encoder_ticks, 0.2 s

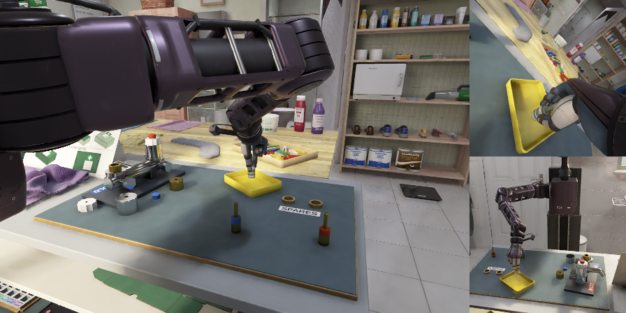R joints 98 41 -122 83 56 -39 65, 636 -218 888, 9 -4 -100, 100 1 9, 13, tips 13 26 104, 21 51 105, 5 52 105, -9 36 47, -18 35 42. Torso joints 636. Base. Camera -114 -383 1155, 92 26 -30, 27 -96 -1
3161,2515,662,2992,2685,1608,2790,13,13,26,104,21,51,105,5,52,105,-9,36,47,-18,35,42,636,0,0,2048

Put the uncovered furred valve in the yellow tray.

3129,2512,665,2962,2661,1630,2797,0,15,45,96,18,41,102,5,42,100,-9,36,47,-18,35,42,636,0,0,2048
